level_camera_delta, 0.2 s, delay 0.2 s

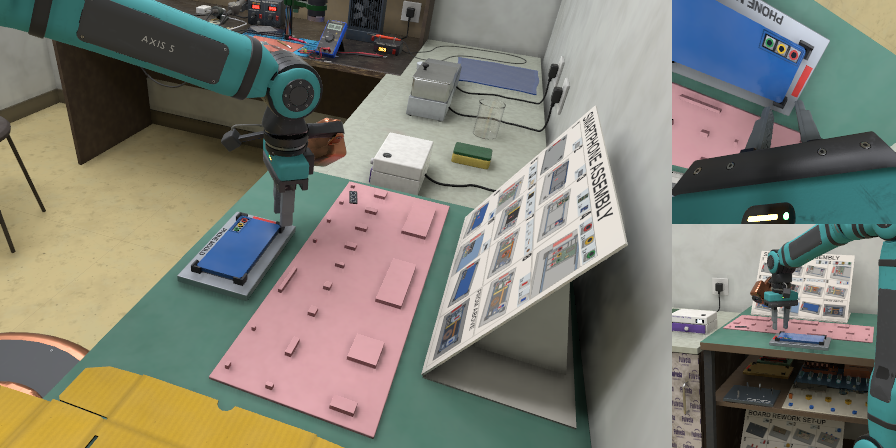R -49 475 740, 0 100 0, -34 0 94, 31. Camera 523, 5 55 83, 100 -9 0

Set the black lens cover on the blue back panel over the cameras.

R553500558500591499500
